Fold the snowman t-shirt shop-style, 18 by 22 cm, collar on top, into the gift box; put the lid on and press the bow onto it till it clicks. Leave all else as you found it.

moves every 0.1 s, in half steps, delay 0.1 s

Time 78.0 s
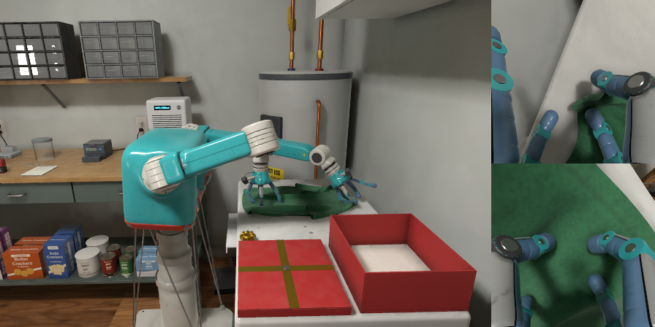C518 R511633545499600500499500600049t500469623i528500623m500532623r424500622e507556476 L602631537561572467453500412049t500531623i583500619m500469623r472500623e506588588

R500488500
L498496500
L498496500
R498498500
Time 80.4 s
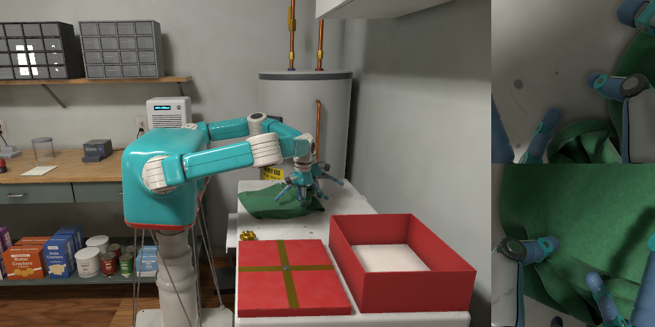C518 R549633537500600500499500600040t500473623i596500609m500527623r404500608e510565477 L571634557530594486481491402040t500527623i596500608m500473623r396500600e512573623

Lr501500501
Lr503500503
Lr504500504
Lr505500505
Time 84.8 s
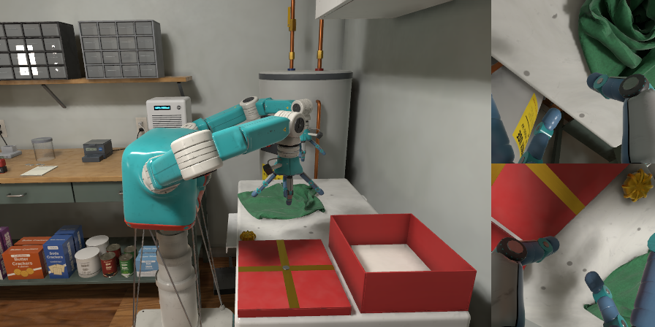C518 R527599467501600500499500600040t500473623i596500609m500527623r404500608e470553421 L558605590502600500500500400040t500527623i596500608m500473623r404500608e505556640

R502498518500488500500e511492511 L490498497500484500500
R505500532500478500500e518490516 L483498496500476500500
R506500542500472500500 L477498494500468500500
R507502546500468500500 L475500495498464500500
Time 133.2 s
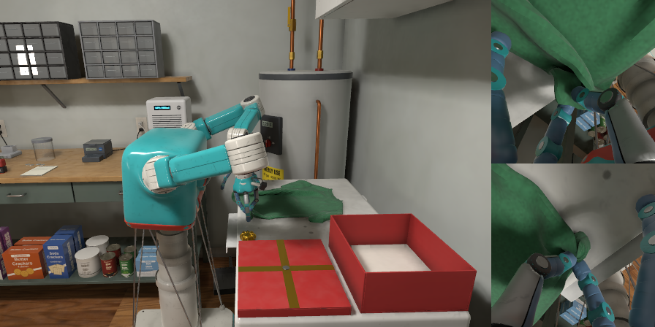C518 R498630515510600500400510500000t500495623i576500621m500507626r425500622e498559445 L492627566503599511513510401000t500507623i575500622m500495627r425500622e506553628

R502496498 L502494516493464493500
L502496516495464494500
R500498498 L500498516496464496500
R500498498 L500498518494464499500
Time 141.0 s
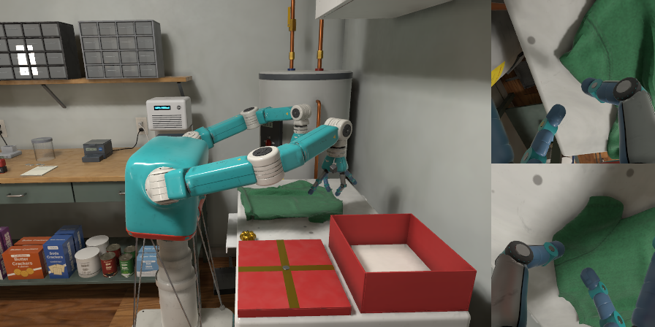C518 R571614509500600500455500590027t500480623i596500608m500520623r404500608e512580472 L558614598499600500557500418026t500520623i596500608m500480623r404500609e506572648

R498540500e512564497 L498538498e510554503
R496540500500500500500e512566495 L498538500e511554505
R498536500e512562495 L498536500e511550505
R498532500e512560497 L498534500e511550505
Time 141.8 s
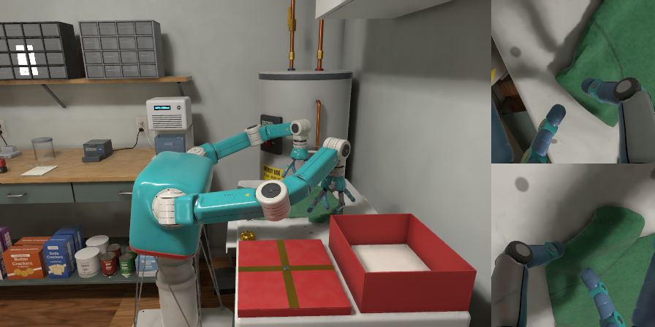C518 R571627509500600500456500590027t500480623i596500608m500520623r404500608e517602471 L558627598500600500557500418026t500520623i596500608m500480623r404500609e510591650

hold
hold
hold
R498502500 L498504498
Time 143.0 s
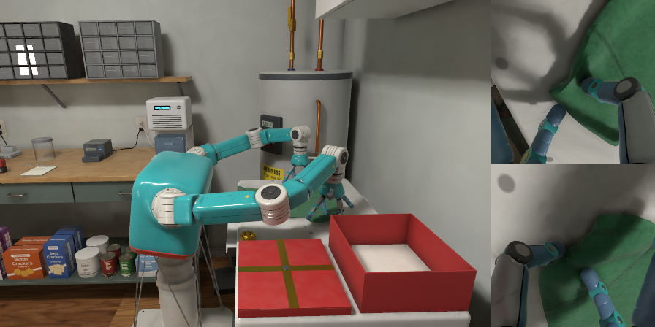C518 R571635510500600500456500590026t500480623i596500608m500520623r404500608e516604467 L558635597500600500557500418026t500520623i596500608m500480623r404500609e511596650

R498508500 L500508500
R498508500
Rm500502501 L500502500502500500500t500501501
Rm500503502
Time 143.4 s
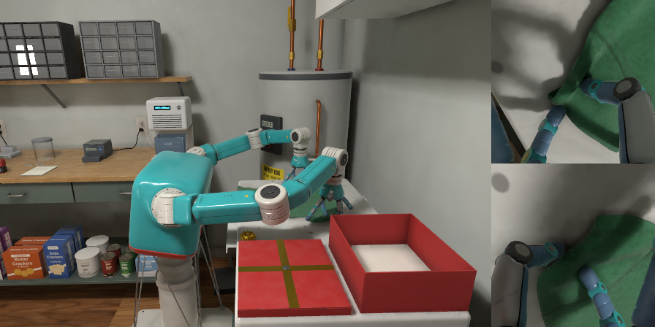C518 R570636510500600500456500590025t500480623i596500608m500518622r404500608e516604467 L558636597500600500557500418026t500519622i596500608m500480623r404500609e511596650

hold
Rt500504500m500500502 Lt500497501m500503501
R500504498t500505500m500498502e498498496 Lt500496501m500504501
R500502498t500505500e498492496 Lt500496500m500505500
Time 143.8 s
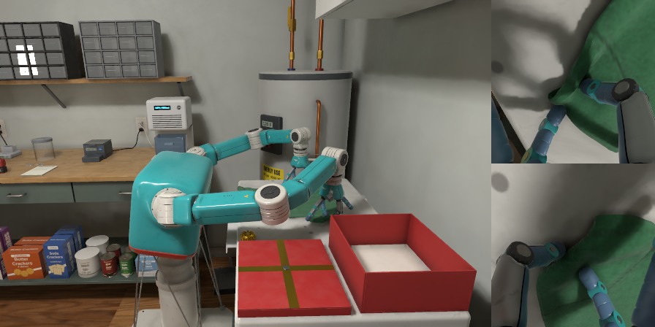C518 R570635510500600500455499590020t500483623i596500608m500516622r404500608e516603467 L558636597501600500557500418021t500517623i596500608m500482623r404500609e511596650

Rt500505500m500498501 Lt500495500m500506500
Rt500505500m500497501 Lt500495500m500506500
Rt500505500m500497501 Lt500496500m500505500
Rt500505500m500497501 Lt500496500m500506500
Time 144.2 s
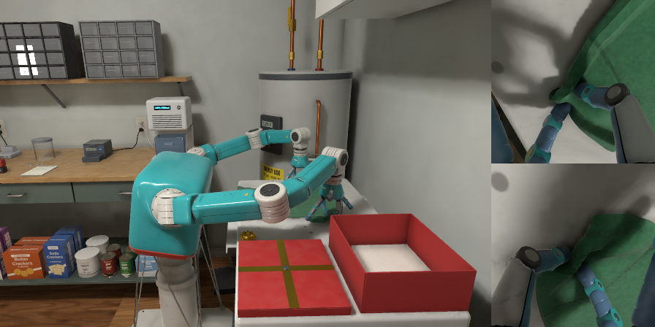C518 R570635510499600500455499589010t500489623i596500608m500512622r404500608e516602467 L558636597501600500557500418009t500511623i596500608m500488623r404500609e511596650

Rt500505500m500497501 Lt500496501m500506500
Rt500505500m500497501 Lt500496501m500506500
Rt500506500m500497501 Lt500495500m500506499
Rt500507499m500502501 Lt500500499m500509501
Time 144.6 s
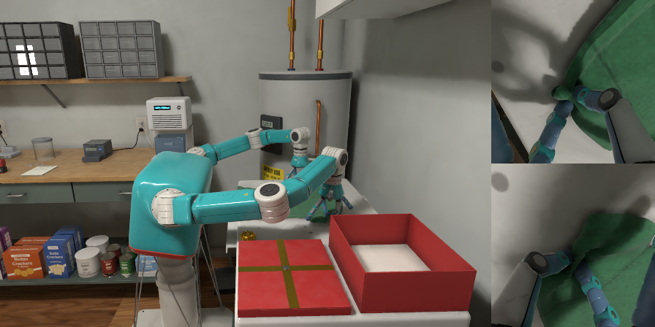C518 R570635510500600500455500590003t500492625i596500608m500509623r404500608e516602467 L558636597501600500557500418003t500508624i596500608m500491625r404500609e511596650

R502504498t500508498 Lt500491495i499500501m500516494r500500501
Rt500511494i499500501m500488494r501500501 Lt500475483i498500502m500534471r503500503
Rt500524481i496500503m500468476r504500503 Lt500463468i496500504m500541445r505500504
Rt500533467i495500504m500458455r505500504 Lt500462463i495500504m500543437r507500506
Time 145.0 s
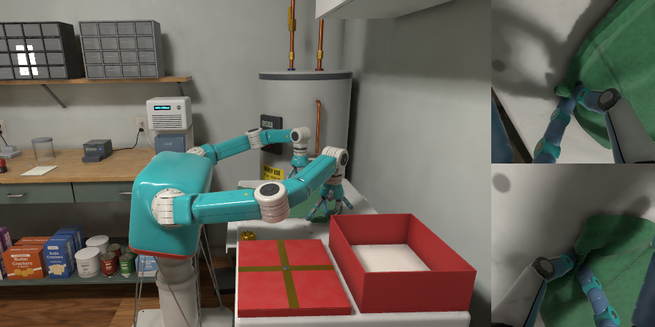C518 R570635510500600500456500590000t500496624i595500610m500509622r405500610e516602467 L558636597501600500557500418000t500506623i595500610m500493626r407500611e511596650

Rt500535463i495500504m500457449r505500504 Lt500464464i495500504m500545438r506500505
Ri495500504r505500504 Lt500465465i495500504m500545439r504500503
Rt500534464i495500504m500457450r505500504 Li495500504r503500502
Ri494500504r506500504 Li494500504r503500502
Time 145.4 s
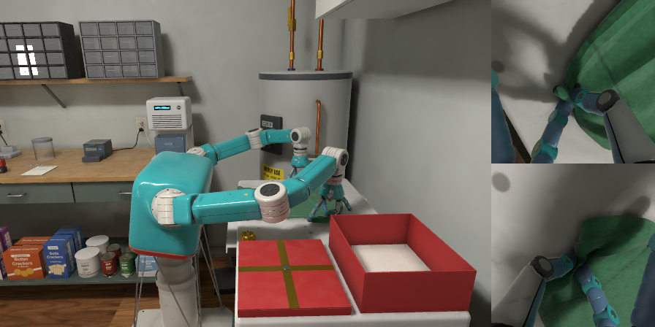C518 R570635510500600500456500590000t500497623i589500614m500509622r411500614e516602467 L558636597500600500557500418000t500505623i589500615m500493625r413500616e511596650

Ri494500504r506500504 Li494500504
R500498498i494500504r506500504 L502500500500502500500i495500503r502500501
R502494496i494500503r506500503e496488496 L504494502500504500500i495500503r502500501
R504492496i495500503e496486498 L508492501500508500500r502500501
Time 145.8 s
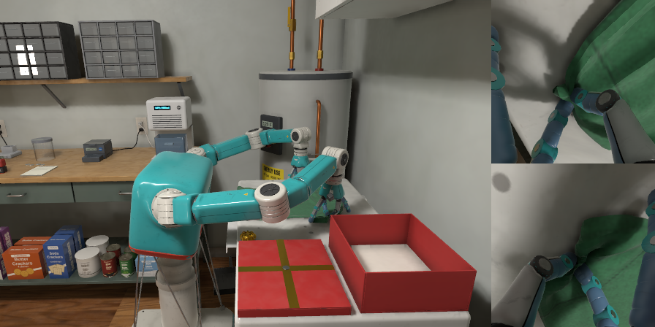C518 R571635510499600500456500590000t500496623i582500619m500509622r418500619e516601467 L559636597500600500556500417000t500505623i583500619m500493625r416500618e511596650

R504490496r503500502e496486500 L512490501500510500500i496500502r503500502
R504494498500502500500i496500502r504500502 L514494498500512500500r504500502
R506494495500504498500i498500501 L514496498500514500500r503500501
R506498495500504500500r502500501 L516498498500514500500i498500501
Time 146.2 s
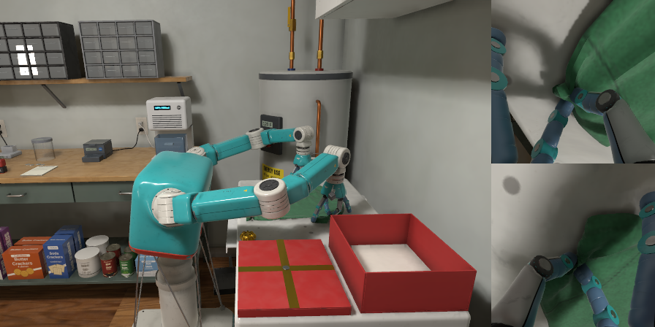C518 R572634509500600500457500590000t500497623i578500621m500509622r423500621e515599468 L562635597500600500548500412000t500505623i579500621m500493625r420500620e512595647

R508498495500504500500i499500500r502500500 L518496498500512500500i498500501r502500501
R508498495 L518496496500514498500i498500501r504500502
R507498493500504500500i499500500r501500500 L518498496500514498500
R509496493i499500500 L520498496500512500500
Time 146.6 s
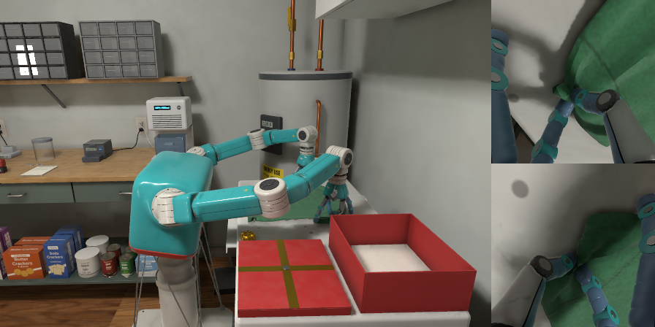C518 R574634508499600500459500591000t500497623i576500621m500509622r425500622e516599469 L566635596500600500539500408000t500505623i577500621m500493625r423500622e513596644

R512498495500504500500 L522498496500512500500i499500500
R512498495 L524496495500514498500
R513498493500504498500 L523496493500514498500i499500500
R513496493500504498500 L525496493500514500500
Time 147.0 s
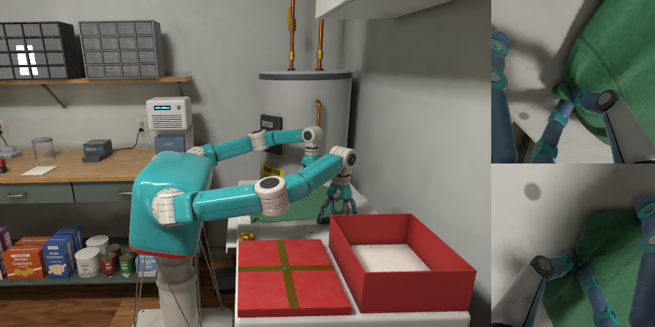C518 R577634506500600500462500592000t500497623i575500622m500509622r425500622e516599471 L572635595500600500530500405000t500505623i576500622m500493625r424500622e515596638

R513498493500504500500 L525498493500512500500
R515498494 L525498493500512500500
R513496495500502500500 L523498493500512500500
R510496495 L517496494500508498500
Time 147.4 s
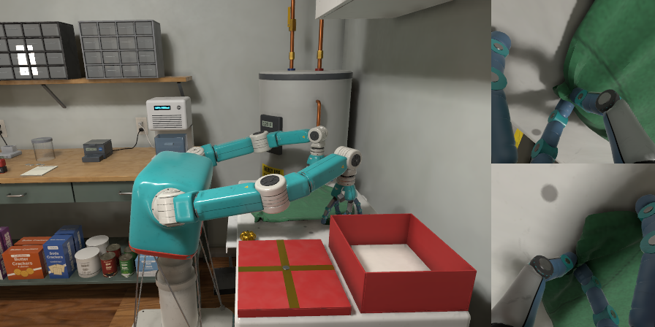C518 R580634505499600500464500593000t500497623i576500622m500509622r425500622e516598476 L577635594500600500521500402000t500505623i575500622m500493625r424500622e516596630

R508498495500502500500 L510498497500506498500
L504498500
hold
hold
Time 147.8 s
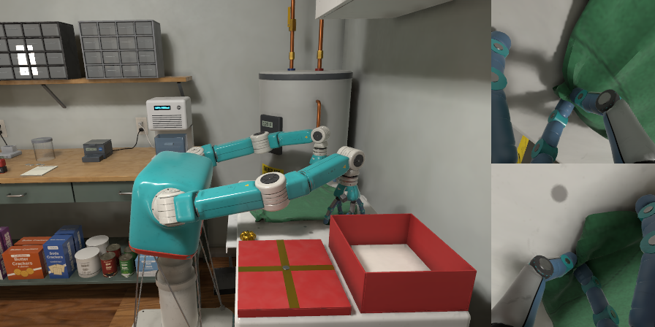C518 R582634504499600500465500594000t500497623i576500622m500509622r425500622e517598478 L579635593500600500518500402000t500505623i575500622m500493625r424500622e516596627

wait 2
Rt500529470i502500499m500461458r498500499
Rt500509488i510500495m500480483r490500495
Rt500484499i513500493m500512500r487500493
Rt500468501i515500490m500534502r484500490
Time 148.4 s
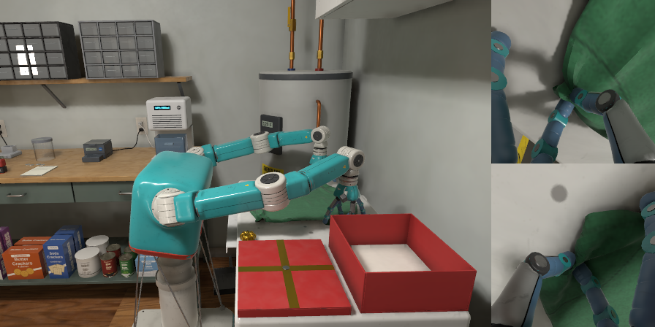C518 R582634505499600500465500594001t500492621i583500618m500507619r417500618e517598478 L579635593500600500518500402000t500505623i575500622m500493625r424500622e516596627

Rt500461501i513500491m500541503r487500491
Rt500475501i508500494m500527502
Rt500491500i505500496m500510500
hold
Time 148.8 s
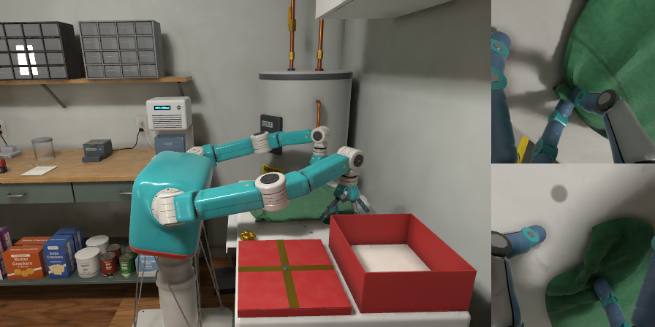C518 R582634504499600500465500594071t500457623i595500609m500542623r404500609e517598478 L579635593500600500518500402000t500505623i575500622m500493625r424500622e516596627

Rt500501500i501500499
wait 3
R498494500
R498490500
R498488500
hold
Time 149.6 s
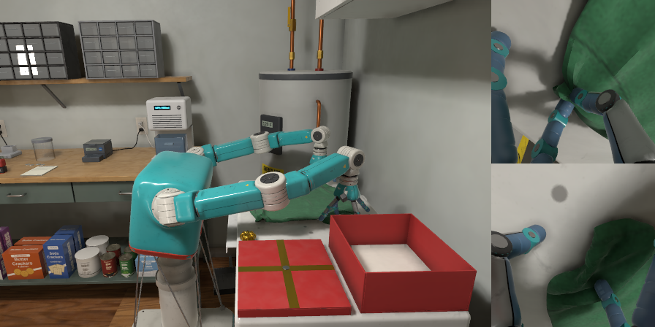C518 R582633504499600500465500594070t500458623i596500608m500542623r404500609e516597478 L579635593500600500518500402000t500505623i575500622m500493625r424500622e516596627

hold
hold
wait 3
R496478502500502498500
R492460505500504498500
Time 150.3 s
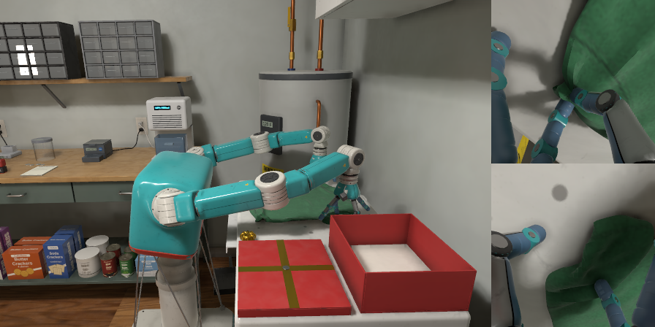C518 R581632505500600500465500594070t500458623i596500608m500542623r404500609e516596478 L579635593500600500518500402000t500505623i575500622m500493625r424500622e516596627

R485456508500506500500 L498496500
R477466511500510500500
R467476516500510500500
R456484521500510500500
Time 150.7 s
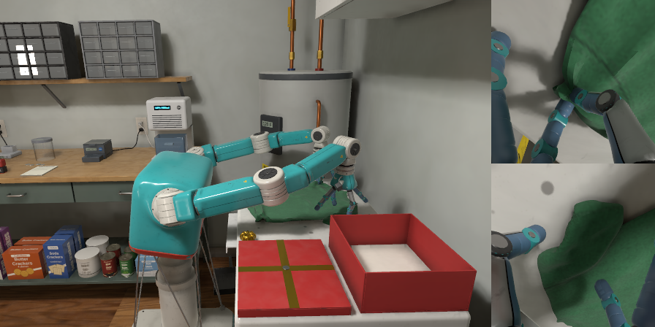C518 R577625507500600500471500596070t500458623i596500608m500542623r404500609e515593476 L579635593500600500518500402000t500505623i575500622m500493625r424500622e516596627

R445488528500510500500e491490457
R437490533500510500500e485474457
R431492536500512502500e484474464
R430494538500512502500e489486473
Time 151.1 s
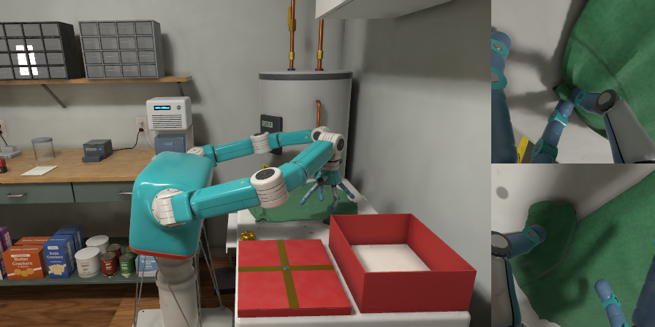C518 R564623514500600500479500598070t500458623i596500608m500542623r404500609e513590467 L579634593500600500518500402000t500505623i575500622m500493625r424500622e516595627

R428494538500510500500e487480477
R430496538500510500500e488480483
R431494536502512500500e491482489
R435498535502512502500
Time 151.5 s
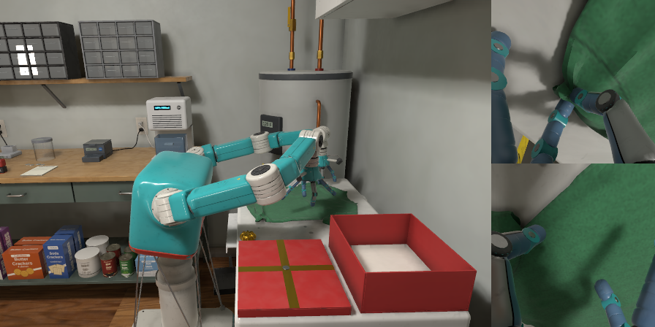C518 R549623522500600500487500599070t500458623i596500608m500542623r404500609e510586463 L579635593500600500518500402000t500505623i575500622m500493625r424500622e516596627

R439502535500512502500
R442506536500512500500
R442514538500512500500
R442518536500512500500
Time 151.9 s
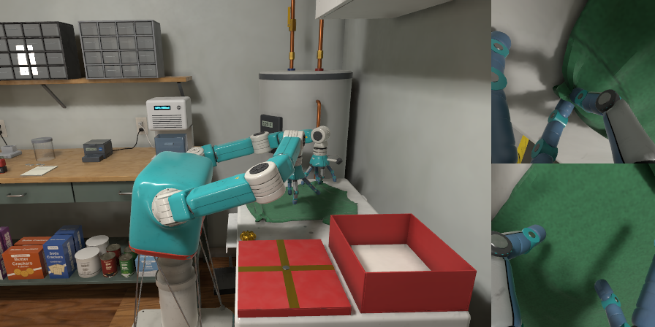C518 R536625529500600500496500600070t500458623i596500608m500542623r404500609e510585463 L579635593500600500518500402000t500505623i575500622m500493625r424500622e516596627

R443522534500512500500
R445526528500512500500e501496508
R450528519500510502500
R457524513500508502500
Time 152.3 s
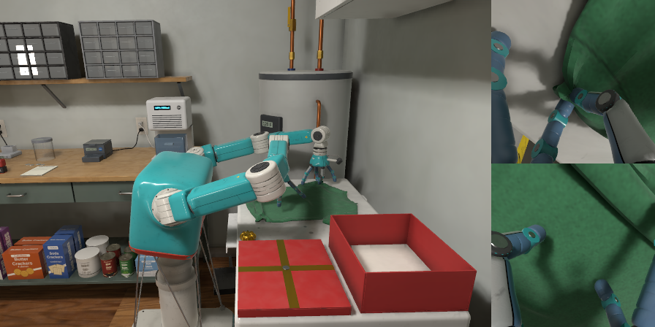C518 R524631535500600500505500600070t500458623i596500608m500542623r404500609e511585465 L579635593500600500518500402000t500505623i575500622m500493625r424500622e516596627

R467522508
R476516503500504500500
R486508500
hold
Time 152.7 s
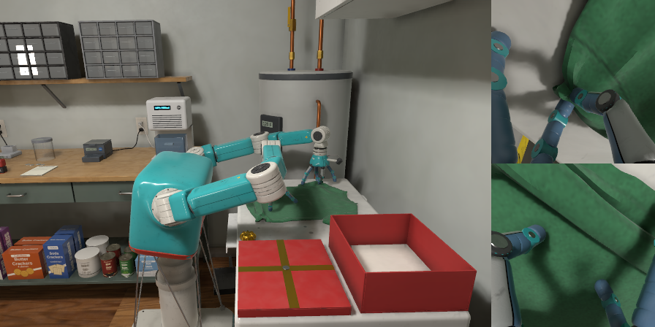C518 R519635536500600500508500600070t500458623i596500608m500542623r404500609e511586465 L579635593500600500518500402000t500505623i575500622m500493625r424500622e516596627

hold
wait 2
R492498501
R486498500
R478496498
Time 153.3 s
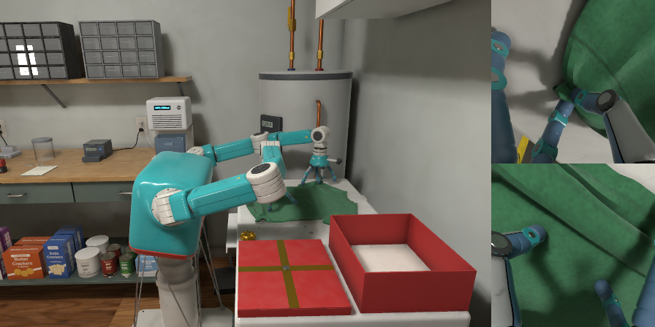C518 R518635536499600500508500600070t500458623i596500608m500542623r404500609e511586464 L579635593500600500518500402000t500505623i575500622m500493625r424500622e516596627

R472496497
R470498499
R470498499
R472498497
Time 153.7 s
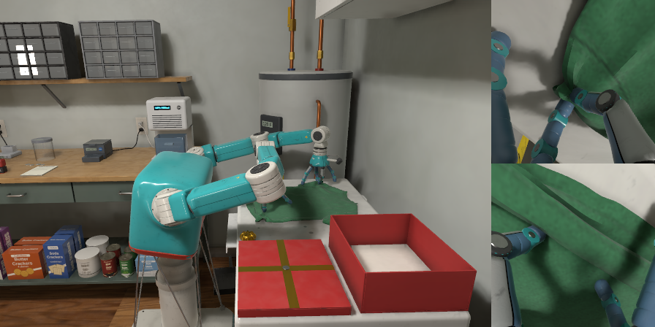C518 R513635536500600500508500600070t500458623i596500608m500542623r404500609e510585464 L579635593500600500518500402000t500505623i575500622m500493625r424500622e516596627

R472496497
R472496497
R470498499
R470498499
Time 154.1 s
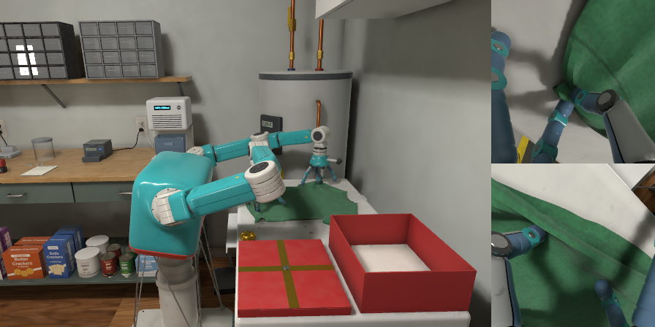C518 R507635535500600500508500600070t500458623i596500608m500542623r404500609e510584463 L579635593500600500518500402000t500505623i575500622m500493625r424500622e516596627

R470498497
R472498497
R476498499
R482498500
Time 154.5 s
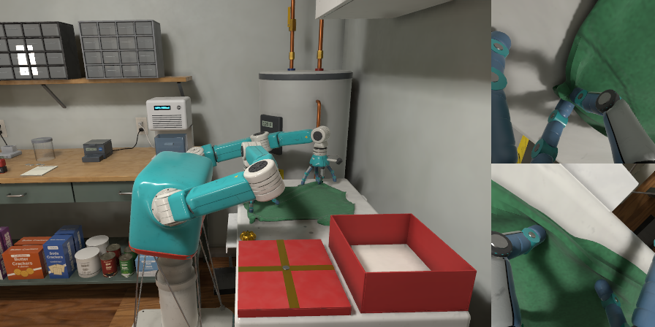C518 R501635535500600500508500600070t500458623i596500608m500542623r404500609e509583463 L579635593500600500518500402000t500505623i575500622m500493625r424500622e516596627

R486498500
hold
hold
hold
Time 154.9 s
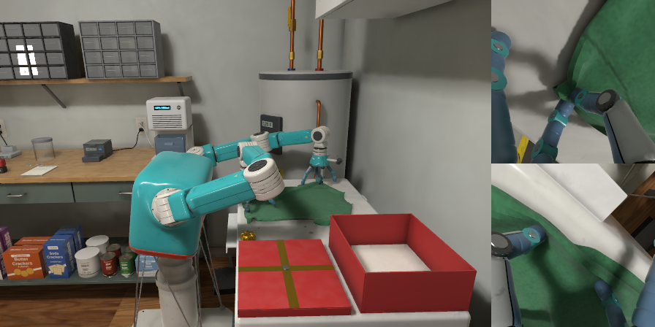C518 R499635535500600500508500600070t500459623i596500608m500542623r404500609e509583463 L579635593500600500518500402000t500505623i575500622m500493625r424500622e516596627

hold
R486492502t500508500m500492500
R477482507t500512500m500488500e495482507
R482470522502498500500t500512500m500488500e494474521
R494462537t500512500m500488500e498476536
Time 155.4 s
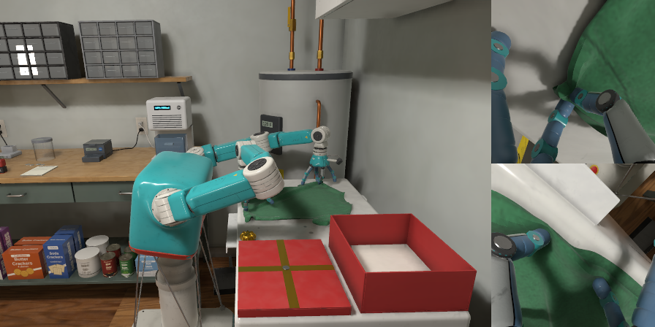C518 R496633536500600500508500600053t500467623i596500608m500534623r404500609e509579465 L579635593500600500518500402000t500505623i575500622m500493625r424500622e516595627

R499466548500498500500t500511500m500488500
R502476554t500507498i499500501m500489497
R504488558500498500500t500522488i496500504m500468482r502500502
R506494558t500502499i500500501m500497499r500500499
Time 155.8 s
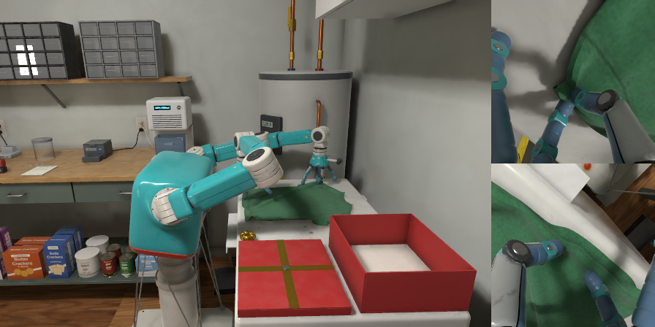C518 R496627547499600500506500600026t500480622i596500609m500520621r404500609e509577477 L579635593500600500518500402000t500505623i575500622m500493625r424500622e516595627

R506496560500498498500t500510495i498500502m500486493r501500501
R509498561t500490506i502500498m500513508r498500498
R509498561t500501501i500500499m500497500r499500499
R508496559502498500500t500491505i502500498m500512506r497500498
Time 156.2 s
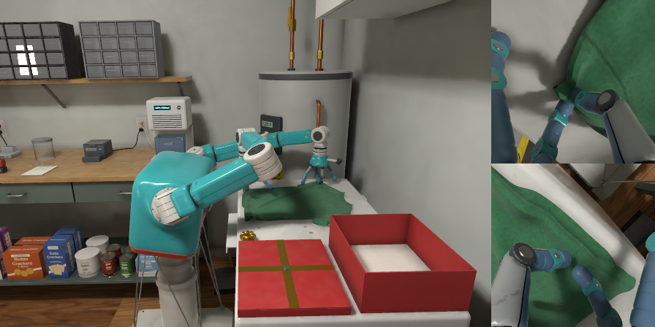C518 R498627560500600499505501600012t500486620i594500610m500511619r406500610e510577490 L579635593500600500518500402000t500505623i575500622m500493625r424500622e516595627

R508496559i503500497
R508498557t500495502i503500497
R506504552i503500497e489500549
R503510546
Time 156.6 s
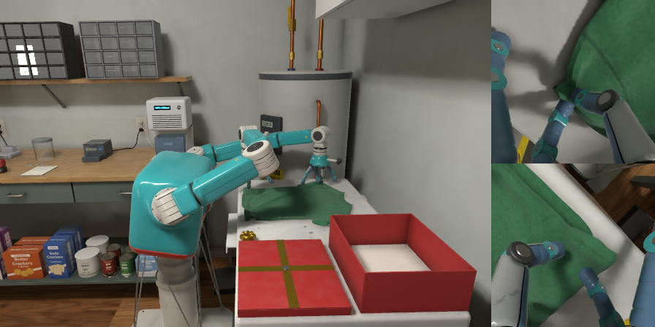C518 R500627572500600500504500600026t500480623i593500611m500519623r404500609e508578502 L579635593500600500518500402000t500505623i575500622m500493625r424500622e516596627

R502512534
R501510524
R499504512
hold
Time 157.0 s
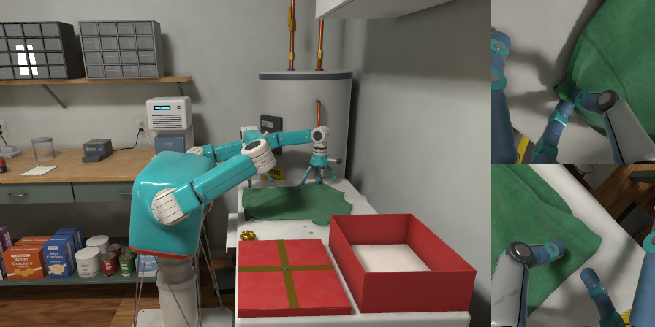C518 R501630579500600500504500600026t500480623i593500611m500520623r404500608e507579507 L579635593500600500518500402000t500505623i575500622m500493625r424500622e516596627

hold
hold
R500506500
R498514502
R498518504
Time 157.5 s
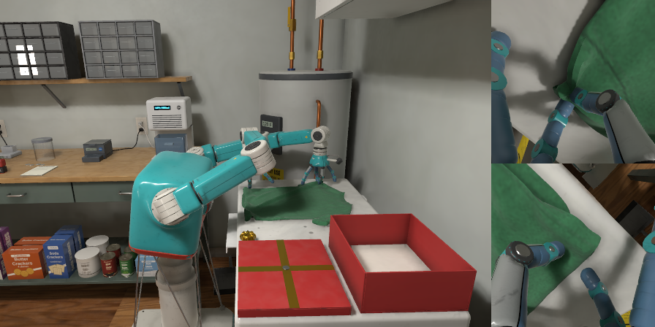C518 R501632580500600500504500600026t500480623i593500611m500520623r404500608e508580507 L579635593500600500518500402000t500505623i575500622m500493625r424500622e516596627

R498518504
R498518502
R498516502
R498508502
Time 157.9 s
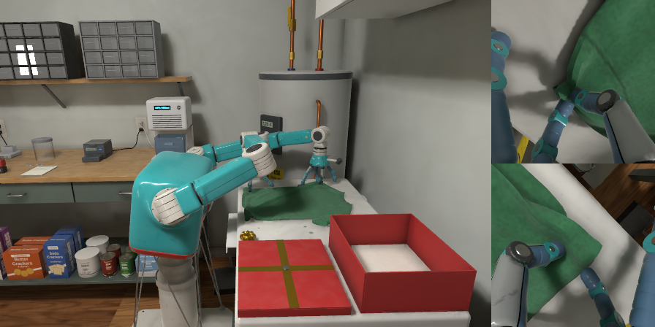C518 R501636580500600500504500600026t500480623i593500611m500520623r404500608e508582508 L579635593500600500518500402000t500505623i575500622m500493625r424500622e516596627

hold
hold
Rt500504500m500496500
hold
Rm500496500
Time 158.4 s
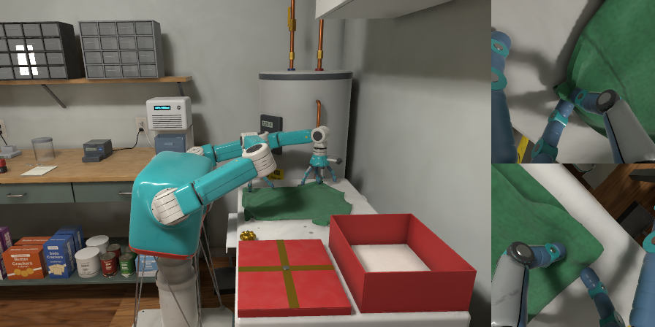C518 R501636580500600500504500600020t500484622i593500611m500518623r404500608e508582508 L579635593500600500518500402000t500505623i575500622m500493625r424500622e516596627

R498500500t500503501m500496500
Rt500503501m500496500
Rt500503501m500496500
Rt500504500m500495500
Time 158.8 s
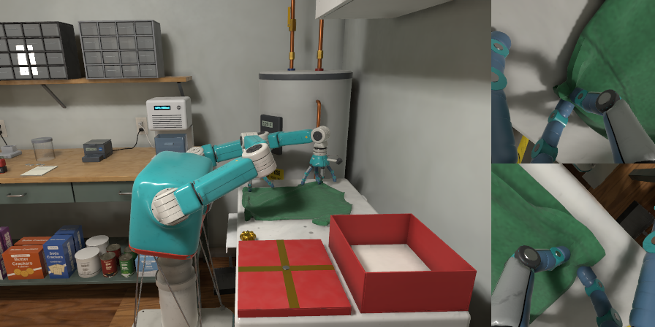C518 R501636580500600500504500600012t500488623i593500611m500514623r404500608e508582508 L579635593500600500518500402000t500505623i575500622m500493625r424500622e516596627

Rt500504500m500495500
Rt500504500m500495500
Rt500504501m500495500
Rt500503501m500495500
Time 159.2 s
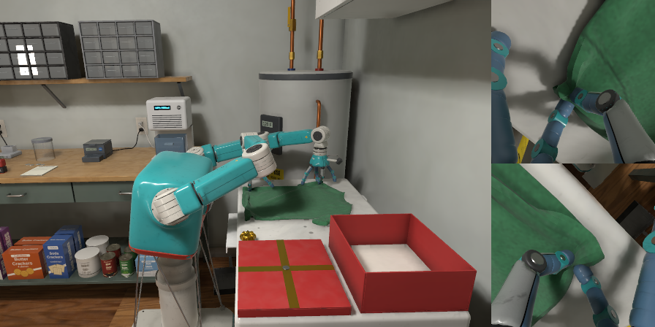C518 R501636580500600500504500600002t500493623i593500611m500509624r404500608e508582508 L579635593500600500518500402000t500505623i575500622m500493625r424500622e516596627

Rt500504501m500494500
Rt500501500m500492501
Rt500502499m500491500
Rt500519488i502500498m500473481r503500502
